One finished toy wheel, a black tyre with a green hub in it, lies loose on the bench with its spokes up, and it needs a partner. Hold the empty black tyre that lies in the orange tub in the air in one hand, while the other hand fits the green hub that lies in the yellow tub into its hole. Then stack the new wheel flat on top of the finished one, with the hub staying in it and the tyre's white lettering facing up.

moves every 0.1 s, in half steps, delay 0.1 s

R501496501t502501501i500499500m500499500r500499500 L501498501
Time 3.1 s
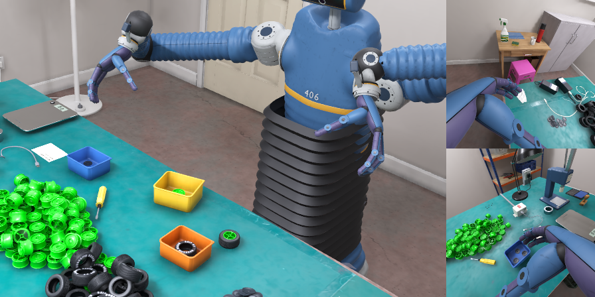C529 R430682655519568429407536510116t515473639i523611642m506611642r489611637e435695799 L581662550435566461429466561116t515527639i523389642m506389642r489389637e719605586

Rt499508503i500493500m500489500r500489500
Rt495506500i500493500 L501496501
Rt492506500i500493500r500491500
Rt494507501i500495500r500497500
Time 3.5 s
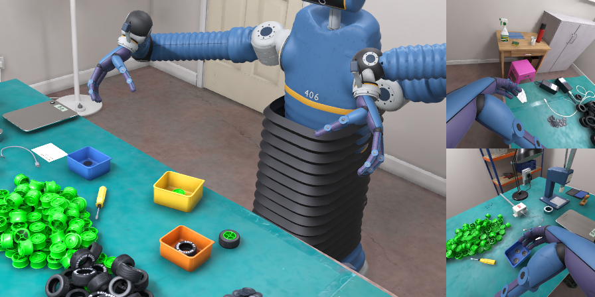C529 R430682655519568429407536510106t511481640i523603642m506600642r490600637e435695799 L581662550435566461429466561116t515527639i523389642m506389642r489389637e719605586

Rt497508503i500497500
hold
Rt500505502
Rt501505501
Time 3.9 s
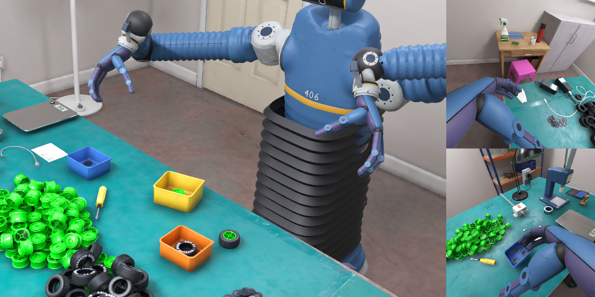C529 R430682655519568429407536510097t508489643i523600642m506600642r490599637e435695799 L581662550435566461429466561116t515527639i523389642m506389642r489389637e719605586

Rt501505501
Rt501505501
Rt501505501
Rt501505501
Rt500505501
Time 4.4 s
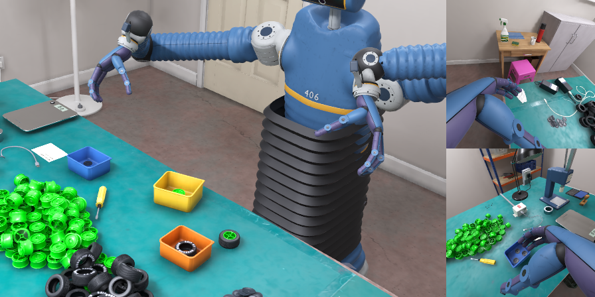C529 R430682655519568429407536510089t509497645i523600642m506600642r490599637e435695799 L581662550435566461429466561116t515527639i523389642m506389642r489389637e719605586

Rt500505501
Rt500505501
R504494501t501505501
Rt501505501
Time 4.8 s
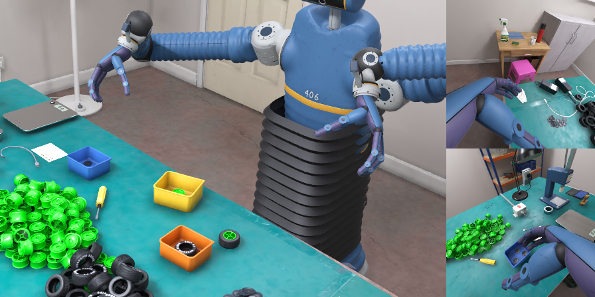C529 R430681655519568429407536510082t510503646i523600642m506600642r490599637e435695799 L581662550435566461429466561116t515527639i523389642m506389642r489389637e719605586

Rt501505501
R501496501t501505501
Rt501505500
Rt501505500
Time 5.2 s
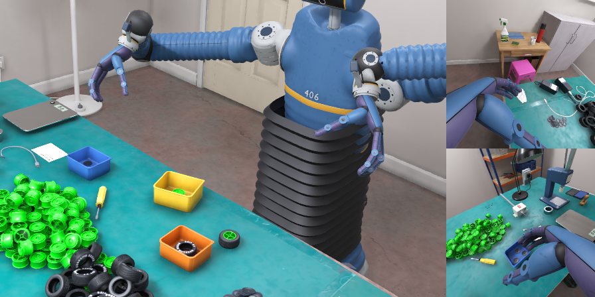C529 R430681655519568429407536510074t511511647i523600642m506600642r490599637e435695799 L581662550435566461429466561116t515527639i523389642m506389642r489389637e719605586

Rt501505500 Lt500493502i500494498m500493500r500510500
Rt501505501 Lt498494501r500519502
Rt501505501 Lt494494501r499519502
Rt501505500 Lt493494501r497518500
Rt501505499 Lr497518499
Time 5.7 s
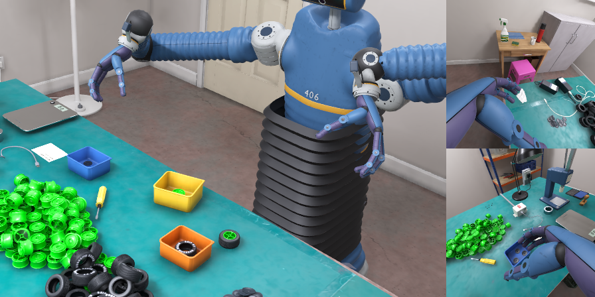C529 R430681655519568429407536510069t512517648i523600642m506600642r490599637e435695799 L581662550435566461429466561116t511520640i523383640m506382642r489409639e719605586

Rt501507498 Lt498495502r498518498
Rt502511497 Lt500495502r499517496
Rt502514497 Lr501517495
Rt502513498 Lt500495501r502516494
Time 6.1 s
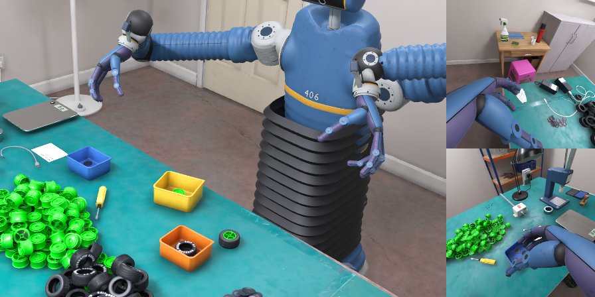C529 R430681655519568429407536510059t514526645i523600642m506600642r490599637e435695799 L581662550435566461429466561115t508513643i523383640m506382642r486432635e719605586

Lt500495501r502515493
Lt500495501r502515492
Lt501495501r502514491
Lt501495501r502513490
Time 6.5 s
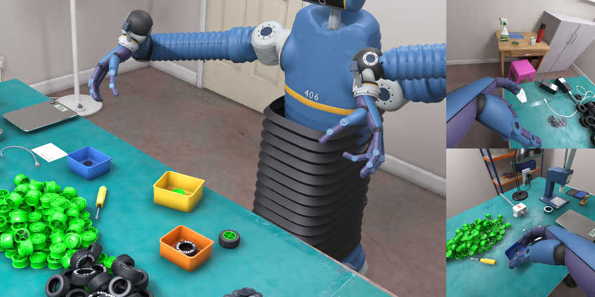C529 R430681655519568429407536510049t515537644i523600642m506600642r490599637e435695799 L581662550435566461429466561109t508507644i523383640m506382642r489453626e719605586

Lt501495501r502512490
Lt501494500r501511489
Lt502488500r501510489
L504494501r501509488
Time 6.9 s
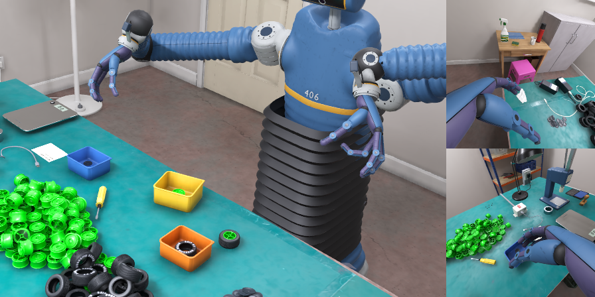C529 R430681655519568429407536510049t515537644i523600642m506600642r490599637e435695799 L581662550435566461429466561101t509498646i523383640m506382642r491470612e719605586

Lt501495501r501508488
Lt501495502r501507487
L503498503r501506487
Lt501495501r501505487
